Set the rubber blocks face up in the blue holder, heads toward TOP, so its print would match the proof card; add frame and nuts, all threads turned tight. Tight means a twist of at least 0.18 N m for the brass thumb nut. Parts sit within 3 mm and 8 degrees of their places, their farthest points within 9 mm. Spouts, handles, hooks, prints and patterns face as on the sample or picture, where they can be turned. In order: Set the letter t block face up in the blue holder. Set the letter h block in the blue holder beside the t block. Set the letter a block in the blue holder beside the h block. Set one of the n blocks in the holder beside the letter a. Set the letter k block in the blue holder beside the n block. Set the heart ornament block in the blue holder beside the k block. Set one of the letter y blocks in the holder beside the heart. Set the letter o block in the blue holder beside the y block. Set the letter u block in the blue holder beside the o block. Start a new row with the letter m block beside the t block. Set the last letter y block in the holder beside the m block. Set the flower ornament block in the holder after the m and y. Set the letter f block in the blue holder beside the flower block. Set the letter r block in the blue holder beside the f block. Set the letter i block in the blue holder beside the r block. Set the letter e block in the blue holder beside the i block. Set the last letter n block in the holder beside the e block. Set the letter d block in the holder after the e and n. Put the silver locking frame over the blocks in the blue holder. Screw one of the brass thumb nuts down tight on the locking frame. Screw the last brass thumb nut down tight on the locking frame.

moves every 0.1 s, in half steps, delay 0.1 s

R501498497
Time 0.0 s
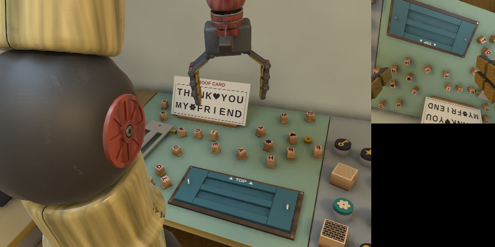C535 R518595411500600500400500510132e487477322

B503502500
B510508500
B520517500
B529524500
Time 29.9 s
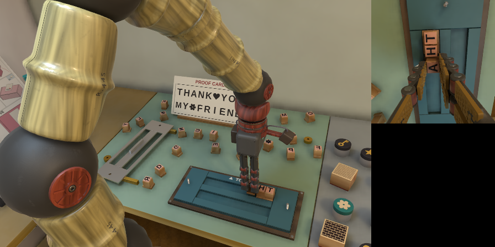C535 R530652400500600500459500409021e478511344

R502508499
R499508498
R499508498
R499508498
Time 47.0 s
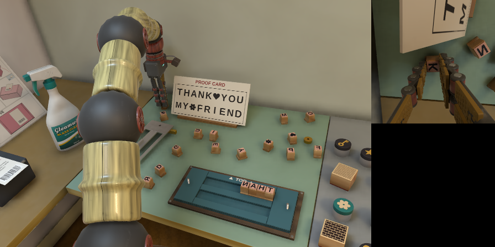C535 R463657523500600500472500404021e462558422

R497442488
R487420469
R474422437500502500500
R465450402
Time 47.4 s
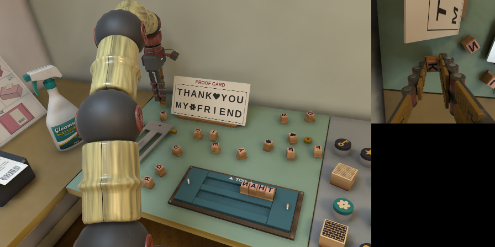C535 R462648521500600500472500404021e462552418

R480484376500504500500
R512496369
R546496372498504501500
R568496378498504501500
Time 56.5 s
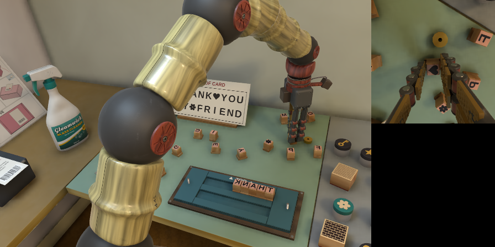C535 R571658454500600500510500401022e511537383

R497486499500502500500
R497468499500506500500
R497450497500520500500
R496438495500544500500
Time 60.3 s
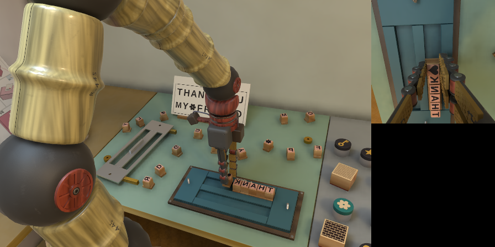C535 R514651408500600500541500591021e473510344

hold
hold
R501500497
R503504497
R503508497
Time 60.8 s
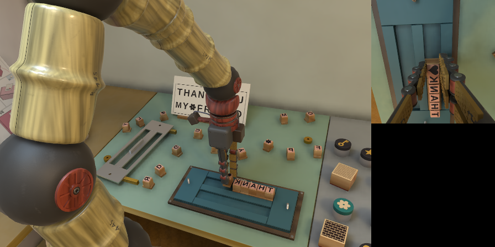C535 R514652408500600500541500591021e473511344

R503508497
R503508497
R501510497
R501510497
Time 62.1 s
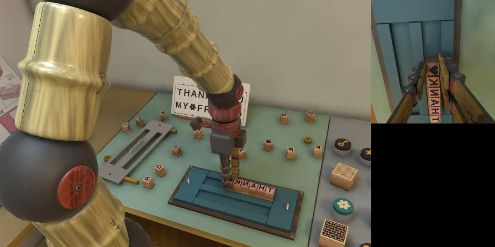C535 R515656408500600500542500591022e475512347

hold
R499486498500498500500
R499470498500494500500
R502454506500478500500
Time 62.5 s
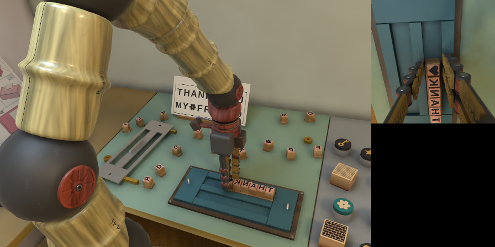C535 R515655408500600500542500591032e475512346

R507450517501452502500
R514458533501428502500
R524472551500412500500
R528486562500402500500
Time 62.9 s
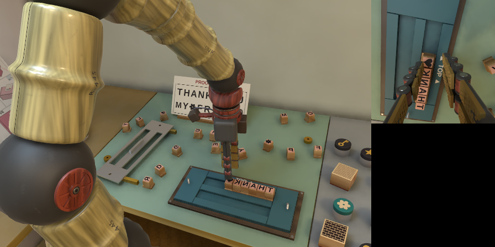C535 R516647411500600500514500599032e473510344

R528492566500394500500
R528496566500388500500
R527498565500386500500
R527500560500388500500
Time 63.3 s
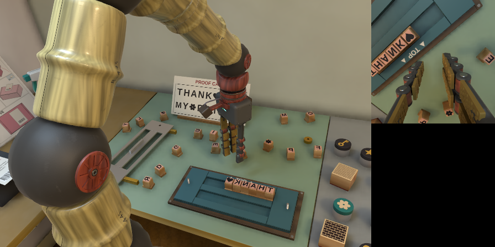C535 R522645424500600500445500584032e478512354

R523504555503390501500
R519508546503396501500
R515514535502402499500
R509518522502416499500
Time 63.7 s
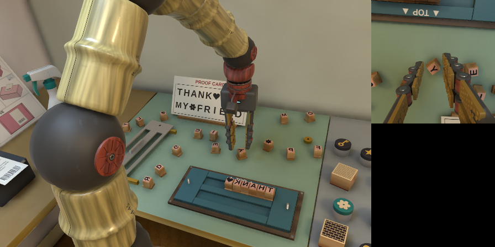C535 R527647436499600499403499523032e484516363

R504520509502436499500
R501516502502460499500
R499506498502480499500
hold
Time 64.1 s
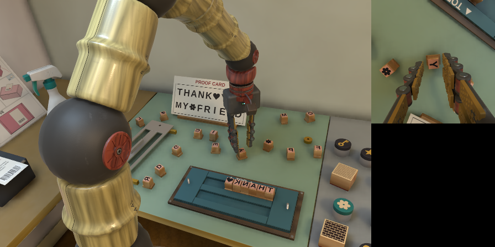C535 R529651439500600500403500477032e486518367

R497496499500500500500
hold
hold
R497504499
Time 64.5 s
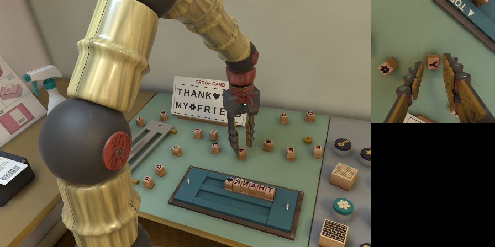C535 R528651439500600500403500474032e486519367

R497512497500502500500
R497520497
R499520498
R499520498
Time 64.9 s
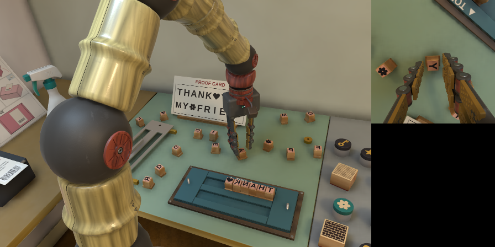C535 R528654439500600500403500475032e487519368

R499516498
hold
R497500499
hold
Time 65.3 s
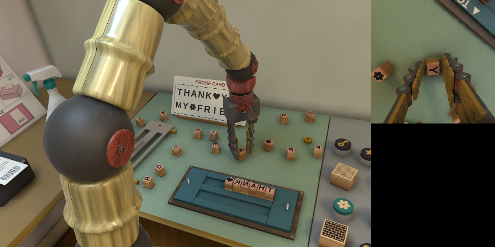C535 R528657439500600500403500475032e488521370

hold
hold
R499496498500500500487
hold
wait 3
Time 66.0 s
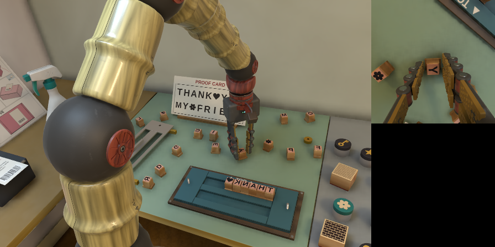C535 R528657439500600500403500475030e488521370

hold
R499498498502500499497
hold
R498488496500502500500
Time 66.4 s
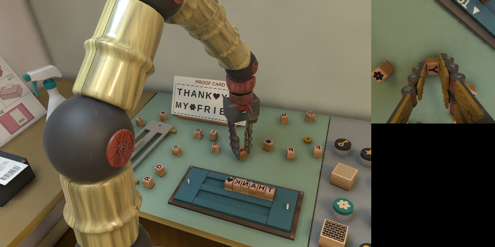C535 R528657439500600500403500475021e488521370

R499470498
R497452499500518500500
R497444497500542500500
R490446487499568498500
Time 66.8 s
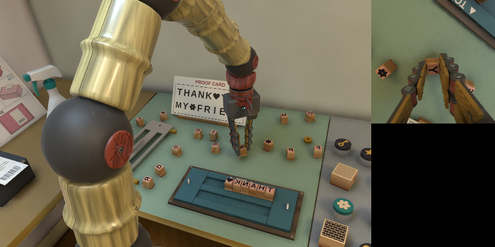C535 R528653439500600500402500479021e486519368

R483450475499584498500
R471462458500594500500
R466476449500600500500
R463488442500604500500
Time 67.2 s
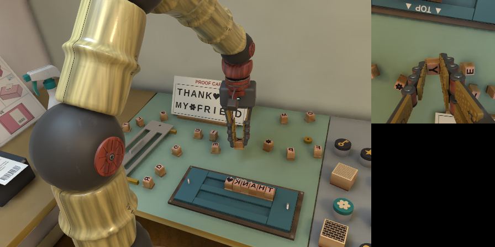C535 R525644435500600500405500532021e482514360

R461494443500608500500
R460496441500608500500
R460498441500608500500
R463502442500604500500
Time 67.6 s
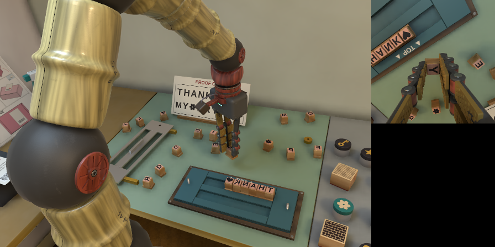C535 R518642424501600500451500587021e475511350

R464504446498598501500
R470512454499588503500
R479520465501578502500
R486532478500558500500
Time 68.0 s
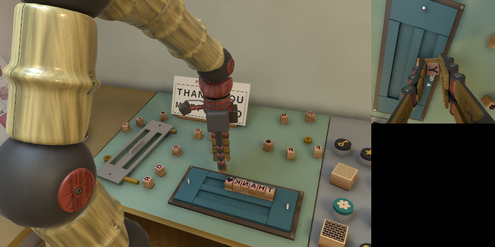C535 R511644413500600500517500599021e470509342

R494536490
R498530496500508500500
R502514499
hold
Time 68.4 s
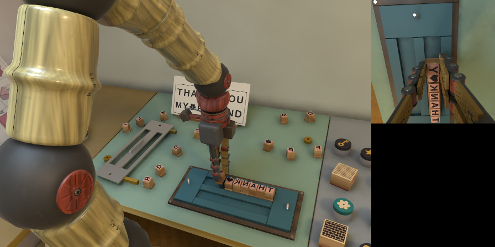C535 R509651411500600500542500591021e471510344

hold
R501502497
R503506497
R505508496
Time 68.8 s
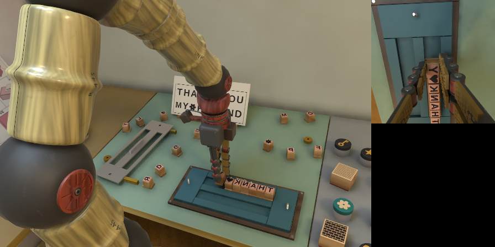C535 R509651411500600500541500591021e472511344

R504506494
R502508495
R500510496
R499510498
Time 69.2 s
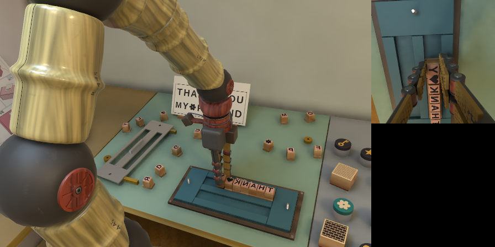C535 R510654410500600500541500591021e472511345

R501508497
Re509498516
hold
R499500498
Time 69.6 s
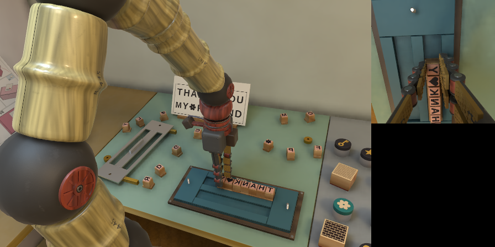C535 R510655410500600500541500591021e473511346

hold
hold
R499500498500500500511
hold
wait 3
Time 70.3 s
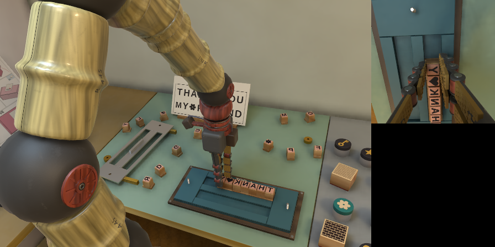C535 R510655410500600500541500591022e473511347

hold
hold
hold
R500486500500498500500
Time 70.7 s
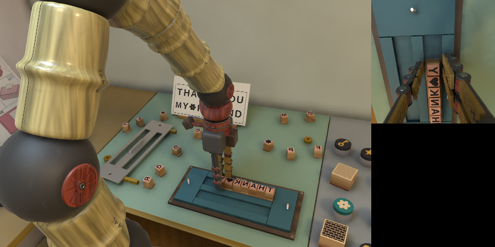C535 R510656410500600500541500591032e473511347

R500468500500496500500
R517450515502482499500
R546444537502462499500
R577454563502444499500
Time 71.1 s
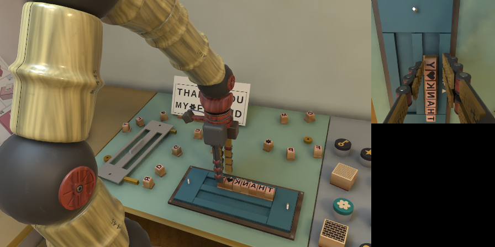C535 R512649412501600501534499594032e472510344

R598476583500432500500
R607494590499424498500
R609500589501418497500
R606498588503414497500
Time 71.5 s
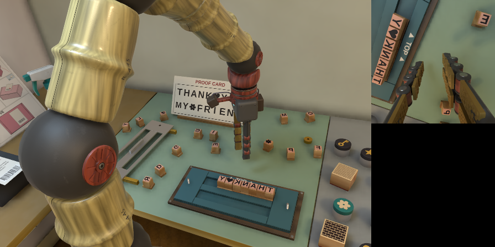C535 R531645428500600501487499599032e482513356

R606496586503410497500
R605496590502408495500
R605496590502406495500
R605496590502406495500
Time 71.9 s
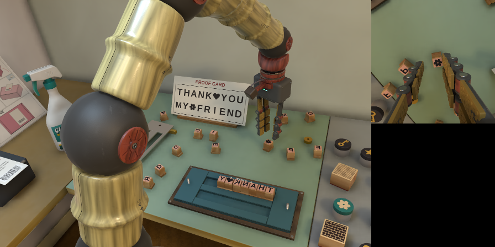C535 R553645446500600502432499573032e496522371

R604496588502408495500
R604498588502412495500
R605498590502416495500
R601502586502420495500
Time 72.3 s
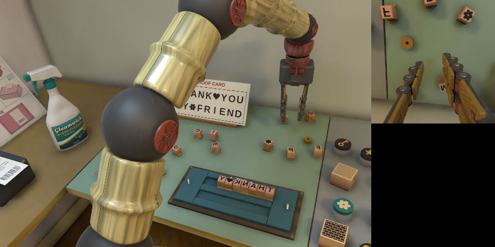C535 R574645464501600502402500519032e510535385

R590508579502426495500
R566518559502438495500
R539524536504454494500
R514522513505470496500
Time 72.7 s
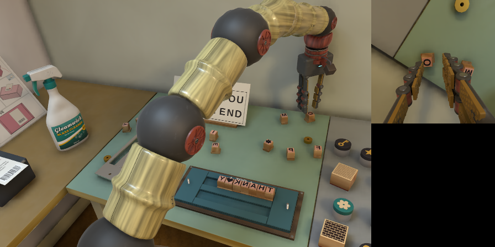C535 R590649479501600503404502472032e522554397

R503508501
hold
hold
hold
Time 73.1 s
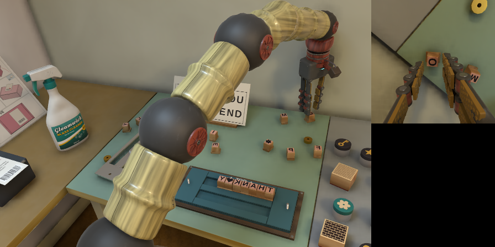C535 R592651480502600505407504463032e524557398

hold
hold
R495494498
hold
hold
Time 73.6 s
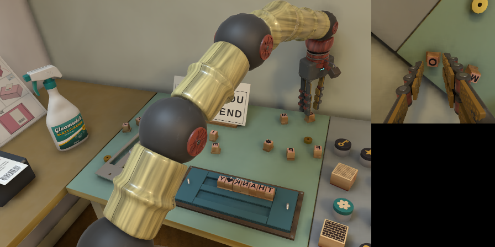C535 R592651480502600505407504463032e524557398

hold
R499504498500508500500
R501510497500516500500
R500518496500516500500
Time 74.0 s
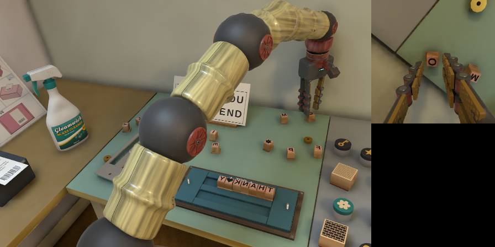C535 R592652480502600505406504466032e524557398

R499520498500512500500
R497520499
R497516499
hold
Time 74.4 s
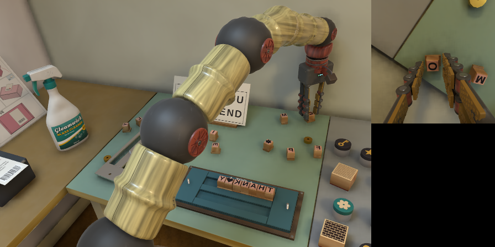C535 R592656480502600505404503473032e524559399

hold
hold
hold
hold
R499496498500500500487
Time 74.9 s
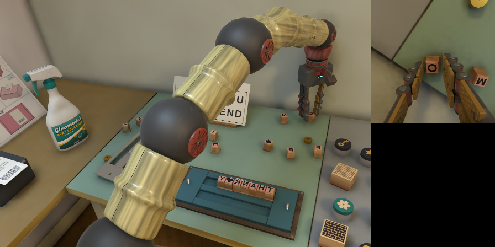C535 R592657480502600505404503473032e524559399

hold
hold
R497496497
hold
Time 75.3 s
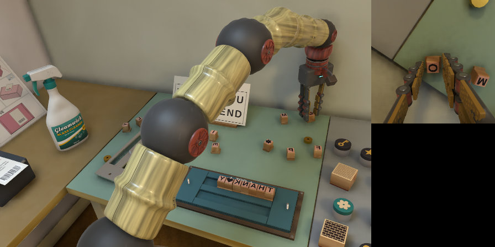C535 R592657480502600504404503473031e525560399

hold
hold
R497496499500500500497
R497486497500500500497
R496468495
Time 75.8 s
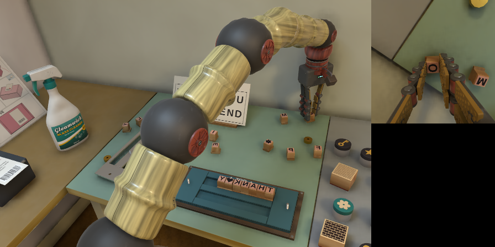C535 R592657480502600504404503473021e525560399

R487442486500494500500
R471420473500486500500
R444422454500480500500
R415450432500476500500
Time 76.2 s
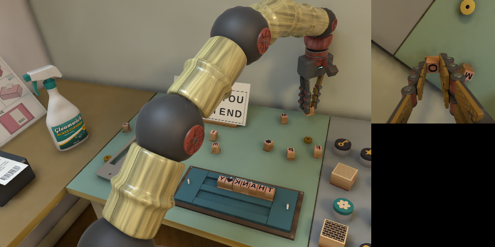C535 R589646477502600505406503467021e522553396

R394480419500474500500
R388494415498472501500
R388496415498470501500
R390498414498468501500
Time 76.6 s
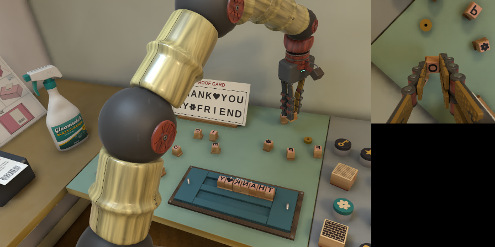C535 R569642461502600505413504451021e508533384

R390498414498468501500
R388496415499468503500
R388496415499466503500
R390496414498466501500
